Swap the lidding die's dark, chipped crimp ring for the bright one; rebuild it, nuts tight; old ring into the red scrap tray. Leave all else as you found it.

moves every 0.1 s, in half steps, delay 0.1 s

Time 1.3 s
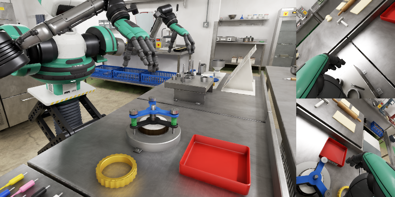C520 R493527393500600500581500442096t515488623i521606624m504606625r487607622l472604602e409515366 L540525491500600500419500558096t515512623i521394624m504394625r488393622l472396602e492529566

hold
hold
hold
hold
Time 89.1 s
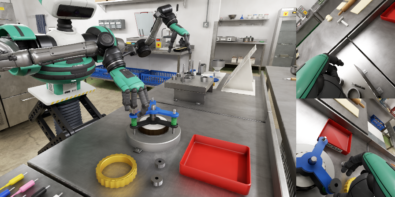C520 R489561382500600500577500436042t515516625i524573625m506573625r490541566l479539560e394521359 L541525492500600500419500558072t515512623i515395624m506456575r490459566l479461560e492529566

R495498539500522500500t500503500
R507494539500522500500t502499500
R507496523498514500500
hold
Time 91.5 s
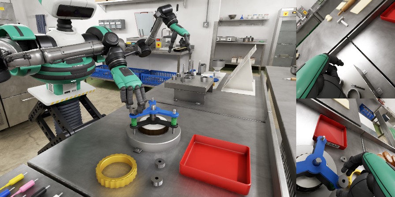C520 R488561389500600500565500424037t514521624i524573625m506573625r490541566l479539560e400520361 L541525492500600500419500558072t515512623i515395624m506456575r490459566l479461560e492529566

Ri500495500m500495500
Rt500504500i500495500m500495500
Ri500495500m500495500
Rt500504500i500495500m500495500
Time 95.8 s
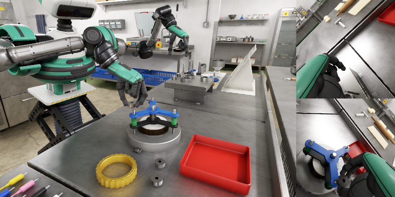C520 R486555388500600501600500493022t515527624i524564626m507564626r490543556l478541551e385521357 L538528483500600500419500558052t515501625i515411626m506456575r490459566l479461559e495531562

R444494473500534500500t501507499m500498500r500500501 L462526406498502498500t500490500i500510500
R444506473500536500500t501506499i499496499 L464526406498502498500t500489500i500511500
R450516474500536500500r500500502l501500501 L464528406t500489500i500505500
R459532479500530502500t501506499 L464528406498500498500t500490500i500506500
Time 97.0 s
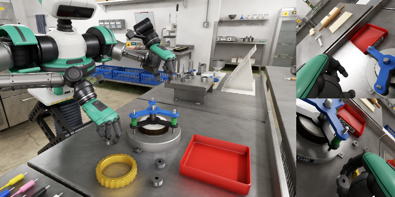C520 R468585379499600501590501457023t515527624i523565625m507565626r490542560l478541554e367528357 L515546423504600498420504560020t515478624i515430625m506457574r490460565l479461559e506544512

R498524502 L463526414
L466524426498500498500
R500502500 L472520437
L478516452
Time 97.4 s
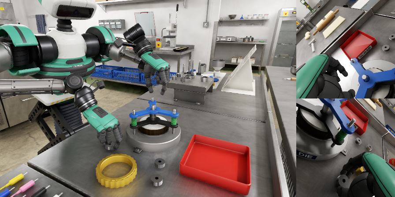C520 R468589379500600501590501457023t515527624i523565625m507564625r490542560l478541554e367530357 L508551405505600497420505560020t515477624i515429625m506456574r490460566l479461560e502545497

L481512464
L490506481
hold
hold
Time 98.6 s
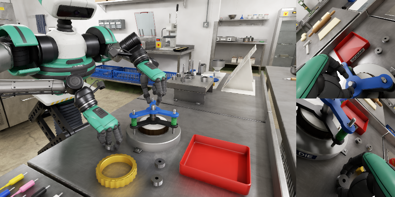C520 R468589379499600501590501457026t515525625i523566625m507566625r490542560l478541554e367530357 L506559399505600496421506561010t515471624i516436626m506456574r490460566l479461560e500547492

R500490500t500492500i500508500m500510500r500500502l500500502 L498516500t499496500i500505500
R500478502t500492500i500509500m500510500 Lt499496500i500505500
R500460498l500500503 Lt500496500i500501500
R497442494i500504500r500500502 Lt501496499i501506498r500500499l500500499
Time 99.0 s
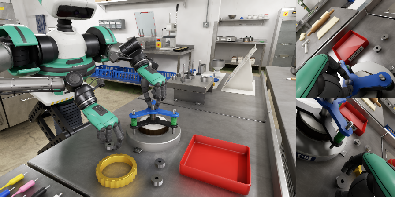C520 R468586379500600501590501457043t515517625i523575625m507576626r490542561l478540556e367530357 L506562399505600496421506561004t515467625i515440626m506456574r490460566l479461560e499549493

R495436476496506497500 Lt501492497i502511496m500500497r500500497l500500498
R490446453493514489500r500500502l500500501 Lt502488495i503515494l500500497
R487458433490518483500r500500502 Lt501488496m500500497r500500497
R484468423488520481500 Li502513495m500500497r500500497l501500497
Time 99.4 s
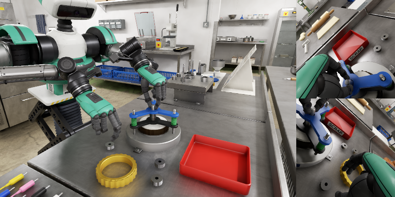C520 R467575371505600497587494451047t515516625i523578625m507577626r490542564l478540558e363526357 L506562399505600496421506561003t515466624i516441625m506456572r490460564l479461557e499549493

R484472421488522481500r500499501l501499501 Lm500500497r500500497
R486474423490520483500r500499501 Lm500500497r500500497l501499498
R490478435490516485500 L500498500m500500497r500500497l500500498
R492484455493512489500r500499501l500499501 L500494500
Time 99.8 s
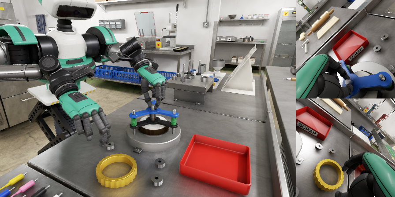C520 R465569355516598488578479440047t515515625i523578625m507577626r490541565l479539559e354524358 L506562399505600496421506561003t515466624i516441625m506456568r490460560l479460555e499549494

R495490474495508495500 L500490500m500500497r500499497l500500498
R497496490 L500486500
L500486502t502487496i502513496m500500497l500499499
hold
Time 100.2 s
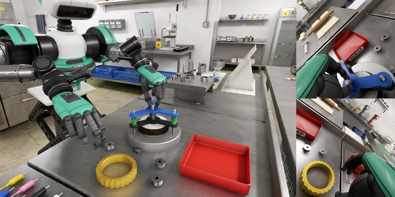C520 R464567350519597484574475438047t515515625i523578625m507577626r490540566l479539560e351524359 L506561399505600496421506561003t515467624i516441625m507456565r490459557l479460552e499548493

Lm500499498r499499499l500499499
hold
hold
Ri500502500 L498494500r500498499l500499499
Rt500494501i500508502m499505501r500499505l501500501
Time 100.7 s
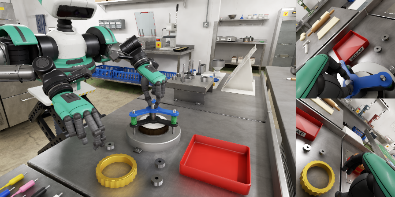C520 R464567350519597484574475438047t515515625i523578625m507577626r490540566l478539560e351524359 L506561399505600496421506561004t515467624i516441626m507455563r490458556l478459551e500548493

Rt500484501i499517501m499514501r499501524l501498514
Rt500477499i498523499m498523500r497526549l499510538
Rt500479497i498516498m498523499r497556549l493542546
Ri498510497r499557528l492562527
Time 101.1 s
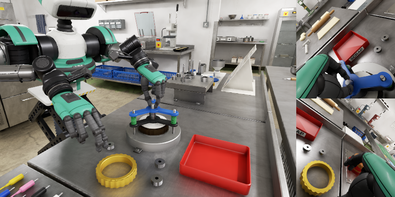C520 R464567350519597484574475438087t515496625i522600626m505596627r488551607l479541589e351524359 L506560399505600496421506561004t515467624i516441626m507455563r490457555l478458550e500548493

Rr500540506l495550505
Ri500504499r500519498l499527493
Rr500509498l500510495
Rr500504499l500505497 L500492500
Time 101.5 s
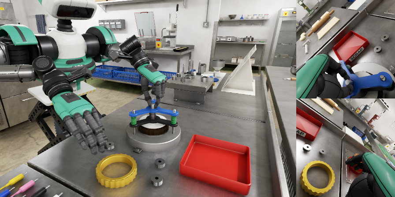C520 R464567350519597484574475438096t515488623i521604625m504606626r488604622l472601604e351524359 L506560399505600496421506561004t515467624i516441626m507455563r490457555l478458550e500548493

hold
Rl500500501
Rt500505501i500496501m500499499r500499500 L498494502
Rt500512502i500490501m500493500r500493500l500495503 L498482502
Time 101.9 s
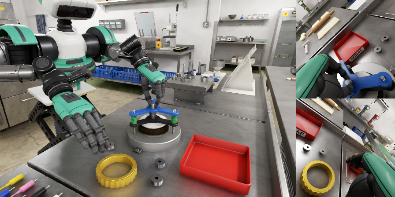C520 R464567350519597484574475438096t515488623i521606624m504606626r488607622l472604602e351524359 L506560399505600496421506561004t515467624i516441626m507455563r490457555l478458550e500548493

Rt500517501i500485501m500488500r500488500l500492504 L498468502
Rt500514500i500488500m500487500r500488500l500490505 L498452500
Rt500511500i500489500m500488500r500488500l501491504 L498442502
Rt500507500i500488500m500488500r500488500l501490502 L500434500
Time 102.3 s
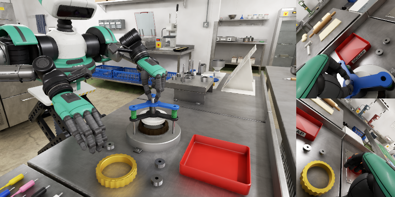C520 R464567350519597484574475438070t515506624i521589625m504593625r488594622l472594608e351524359 L506553399505600496421506561004t515467624i516441626m507455563r490457555l478458550e500546492

Rt500508500i500490500m500488500r500488500l500488501 L500434502
Rt500506500i500495500m500495500r500494500l500495500 L501436506
Ri500498500m500495500r500495500l500496500 L503438510
Rt500501500i500498500m500499500r500497500 L514452530e514478516
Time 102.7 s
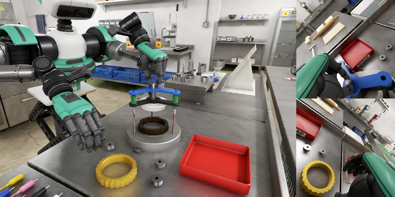C520 R464567350519597484574475438051t515514624i521579625m504581625r488582622l473582609e351524359 L506540400505600496421506561004t516467624i516441626m507455563r490457555l478458550e501539488

Rt500499500i500499500r500499500l500501500 L529472555e520492544
Rt500501500i500499500m500499500r500499500l500499500 L537488572e522508562
Rt500507500i500496500m500498500l500499500 L540492576e519512568
Rt500501500i500500499m499500500 L538496576e515514569
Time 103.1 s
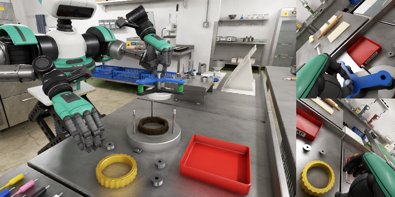C520 R464567350519597484574475438049t515515624i521577626m504579625r488579622l473581609e351524359 L512536411505600496421506561004t516467624i516441626m507455563r490457555l478458550e504537495

Ri500501500m500499500 L538494576e513510571
R503494508t500498500 L538498576
R508482519 L538496576
R519468536e527490492 L540494576
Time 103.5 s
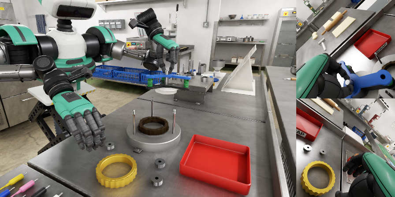C520 R465566351519597484574475438047t515516624i521578625m504578625r488579622l473580609e352524359 L521536427505600496421506561004t516467624i516441626m507455563r490457555l478458550e507540510

R529458553 L540496576
R537456568 L538500574
R540462576 L538504574
R542476579 L533520568
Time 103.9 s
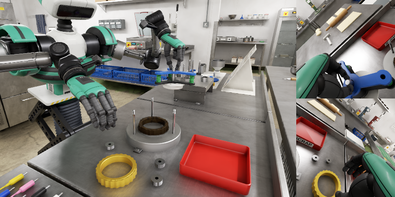C520 R471558363519597484574475438047t515516624i521578625m504578625r488579622l473580609e360523357 L529536443504600496421506561004t516467624i516441626m507455563r490457555l478458550e506542525

R545488581 L530538559
R545496581 L519556540e476512568
R545498581 L511566523
R543498581 L503572510
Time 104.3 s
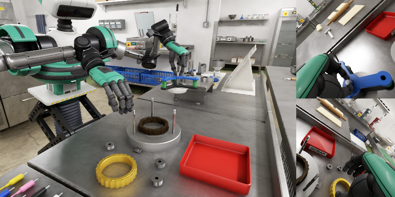C520 R481556380519597484574475438047t515516624i521578625m504578625r488579622l473580609e378523356 L535546453504600496421506561004t516467624i516441626m507455563r490457555l478458550e502544541

R543500583 L499574504
R545498583 L498570500
R545498581 L498560500
R537510572 L498546500
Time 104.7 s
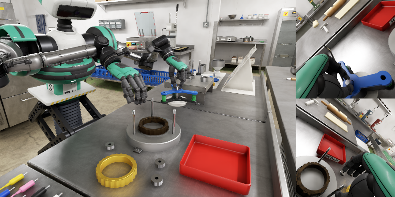C520 R491556397519597484574475438047t515516624i521578625m504578625r488579622l473580609e398524361 L535563454504600496421506561004t516467624i516441626m507455563r490457555l478458550e498548548

R530524561 L498534500
R519534538 L498524500
R508534517 L498514500
R501522504 L498504500
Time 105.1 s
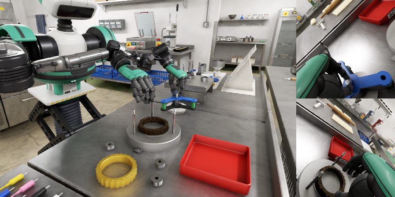C520 R497561408519597484574475438047t515516624i521578625m504578625r488579622l473580609e411525367 L535570454504600496421506561004t516467624i516441626m507455563r490457555l478458550e495550550

R498510500
L498500500
hold
hold
hold
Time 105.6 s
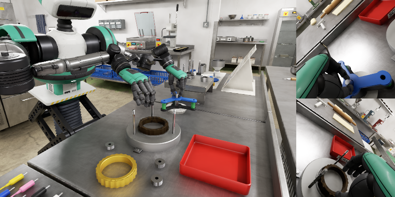C520 R497564408520597484574475438047t515516624i521578625m504578625r488579622l473580609e411527367 L535571454504600496421506561004t516467624i516441626m507455563r490457555l478458550e495551551

hold
R498496498
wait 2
R500500500
hold
R500502500t500504500i500496500m500496500r500496500l500497500 L498502500t501492497i501508497
R500508500t500505500i500495500m500495500r500495500l500496500 Lt500498499i500502499
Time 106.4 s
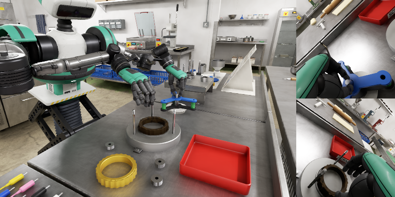C520 R497563408520597484574475438047t515516624i521577625m504578625r488579622l473580609e411527367 L535571454504600496421506561004t516467624i516441626m507455563r490457555l478458550e495551551

R498520502t500505500i500495500m500495500r500495500l500496500 L500500500t500501500i500499500
R498540502t500504500i500495500m500495500r500495500l500496500 Lt500502500i500499500
R500556502t500504500i500495500m500495500r500495500l500496500 Lt500502500i500499500
R500556502t500504500i500495500m500495500r500495500l500496500 Lt500503500i500498500
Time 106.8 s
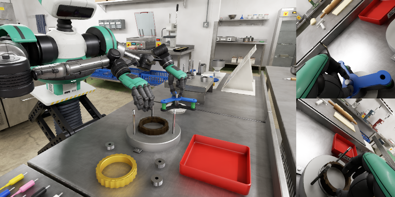C520 R496568408519597484574475438035t515521624i521571626m504572625r488573622l473575609e410529367 L535571454504600496421506561006t516468624i516439626m507455563r490457555l478458550e495551551

R500548502t500504500i500494500m500495500r500495500l500495500 L500494500t500506501i499492500m500500502r500501502l500501501
R500538502t500504500i500494500m500495500r500495500l500495500 L498478500t500511501i500490500m500503504r500504504l501502505
R500526500t500504500i500494500m500495500r500495500l500495500 L498464500t500507500i500492500m500500505r500501505l500501504
R498514500t500505500i500494500m500495500r500495500l500495500 L500458500t500503500i500497500m500501507r500501503l501502504
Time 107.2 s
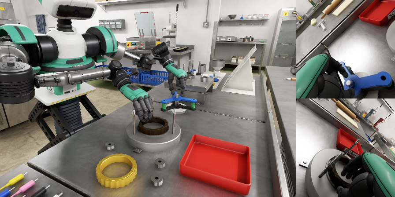C520 R497579408520597484574475438022t515526624i521563626m504565625r488565622l472569609e410533368 L535568454504600496421506561018t515477625i515431626m507457566r490459559l478460553e496550550

Rt500505500i500494500m500495500r500495500l500495500 L500464500m500500506r500499504l501501504
Rt500505500i500494500m500495500r500499500l500494500 L500478500m500500505r500500504l501501504
R500502500t500505500i500499500m500495500l500494500
Rt499500500m500495500l500494500 Lm500500502r500500502
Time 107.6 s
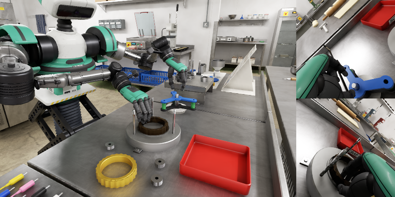C520 R496580408520597484574475438012t515531625i521558626m504558625r488563622l472562609e410534368 L535562454504600496421506561020t515478625i515429626m507457573r490459564l479461558e497549548

Rm500495500l500494500 Ll500500501
Rt500505499i500495499m500499499r500498499l500494500 Lr500501501
Rt502522493i499487496m500496497r500497499 Lr500501501
R498504500t504536483i499480491m500492494r500495498
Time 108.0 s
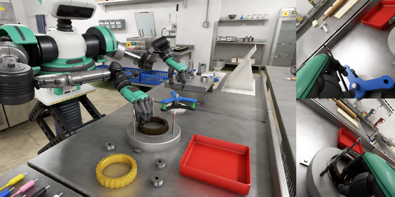C520 R497580408520597484574475438010t515532625i521558626m504556626r488562622l472554610e410534368 L535562454504600496421506561020t515478625i515429626m507457574r490459565l479461560e497549548

Rt506542477i498476488m500489494r500494498
Rt505541478
Ri496476488m501489494l500499500
Rm502488494
R502498498
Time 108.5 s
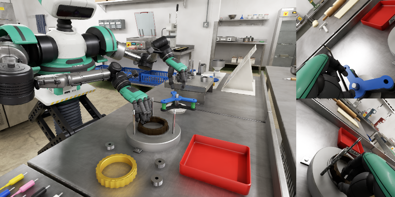C520 R496581409519597484574475438007t516535624i522557626m503556625r487562621l472553609e410534368 L535562454504600496421506561020t515478625i515429626m507457574r490460566l479461560e497549548

R502488498
R502476498
R500460498
R498444500
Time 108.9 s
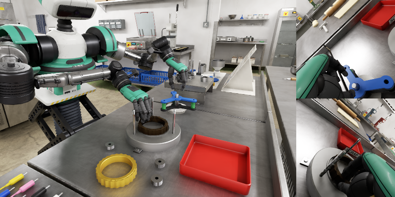C520 R497579408519597484574475438006t516535624i520557626m505556625r487562621l472552609e410533368 L535562454504600496421506561020t515478625i515429626m507457574r490460566l479461560e497549548

R498418502t504538479i499473487
R500402502498500498500t504537480m499485492
R500396500
R509406491
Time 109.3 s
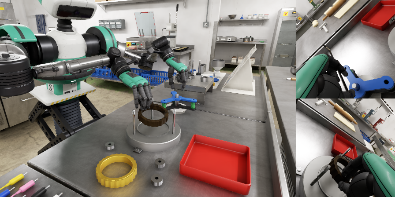C520 R497564408519597484574475438007t516537623i521559627m504557626r488560621l472552609e411526367 L535562454504600496421506561020t515478625i515429626m507457574r490460566l479461560e497549548

R532430470500498498500
R556456448
R571478437498496498500 L500500500
R574490434498496498500t502537481i498471486m503484491
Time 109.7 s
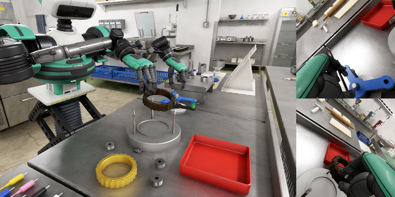C520 R503550402519597485575476438007t516536623i522559627m501557626r487560621l472552609e412520367 L535562454504600496421506561020t515478625i515429626m507457574r490460566l479461560e497549548

R574498432498496496500
R574496432498496496500
R576496432499496496500
R576498432499496496500
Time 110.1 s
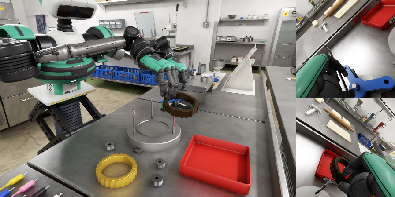C520 R519549388519597485576475440007t516536624i520559626m500556626r487559620l472552609e415519370 L535562454504600496421506561020t515478625i515429626m507457574r490460566l479461560e497549548

R574502432498496496500t502537480m505484490r501498500
R571512437498496496500
R563532444498496496500
R550552453
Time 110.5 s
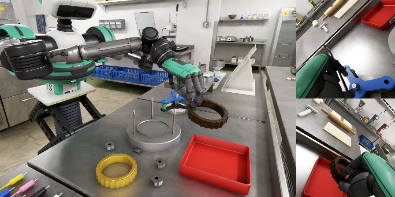C520 R535551373520597486578476443007t516536624i520559626m500557626r487559621l472552609e422519376 L535562454504600496421506561020t515478625i515429626m507457574r490460566l479461560e497549548

R532570470t501536481m505483490
R518572484
R507560495
R502538500
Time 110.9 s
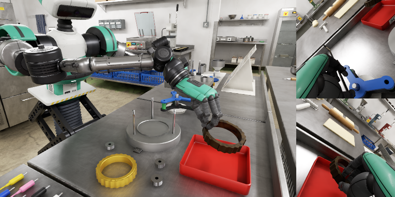C520 R543564366520597486579476443007t516536624i520559626m500556626r487559621l472552609e428524381 L535562454504600496421506561020t515478625i515429626m507457574r490460566l479461560e497549548

R498514502t500536481i499470485m505482489
hold
hold
Ri498472486m501484490r500496499
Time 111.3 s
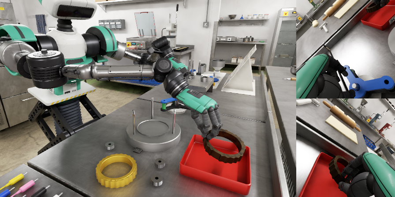C520 R543570366521597486579475444007t516536624i521559626m504557626r488560622l472552609e428527382 L535562454504600496421506561020t515478625i515429626m507457574r490460566l479461560e497549548

hold
R498496500498500498500m498485491
Rm495486492r500494498
L498496502
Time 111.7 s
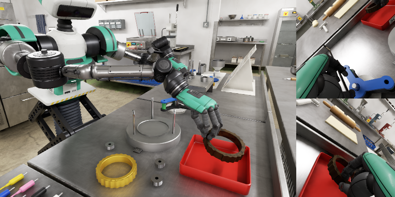C520 R543570366521597486579475444007t514536624i521558626m508557626r488561622l472552609e428527382 L535562454504600496421506561020t515478625i515429626m507457574r490460566l479461560e497549548

Rt504536481m500483490
Rm502482489
hold
hold
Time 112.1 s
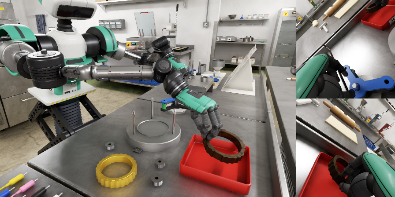C520 R543570366521597485579475444007t513535623i520558626m502557626r488560622l472552609e428527382 L535562454504600496421506561020t515478625i515429626m507457574r490460566l479461560e497549548

R500506502498500498500m499484491
R500522502
R500542502
R500552500t504537481m495486492
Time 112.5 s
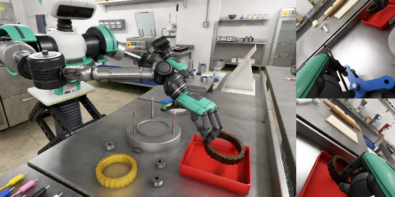C520 R543573366521597485579474444007t513535624i521557626m510557625r488561622l472552609e428528382 L535562454504600496421506561020t515478625i515429626m507457574r490460566l479461560e497549548

R498548502
R498534502498500496500t505537481m497485491
R498524502t506537481m501483490
R498522500
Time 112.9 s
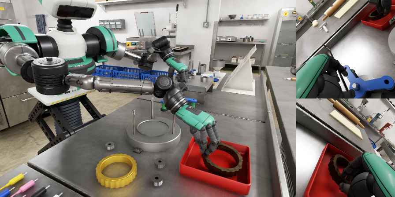C520 R543583366521597485579474444007t513535624i520557626m503557625r488560622l472552609e428533384 L535562454504600496421506561020t515478625i515429626m507457574r490460566l479461560e497549548

R500514498t505538480i499475487m501485492r500496499 L498500500
hold
R498502498t506540479m499487493r500498500
hold
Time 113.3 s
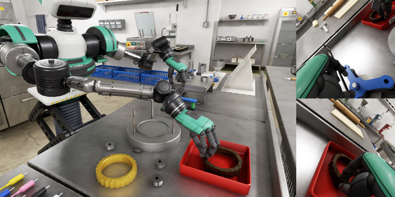C520 R544586366522596484579473445006t514533624i521555625m509555624r488559621l472552609e429534385 L535562454504600496421506561020t515478625i515429626m507457574r490460566l479461560e497549548

R498504498502500502500t505536483i499478489m498488494
R500504498t502518494i500490496m503494497r500499500
R500504500t501500500i501500500m504499500r501500500
Rt500499500i500501500m502501500r500501500l500501500
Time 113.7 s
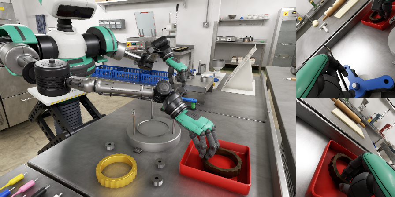C520 R543587366521596484579474445007t514533624i520555625m504555624r488560621l472552609e429534385 L535562454504600496421506561020t515478625i515429626m507457574r490460566l479461560e497549548

Rt500499500i500502500m502502500r500501500l500502500
Rt500499499i500502499m501502499r499502500l500503500
Rt500497500i500504500m501504500r500504500l500505500
R500488500t500493500i500511500m499510501r500508500l499513500
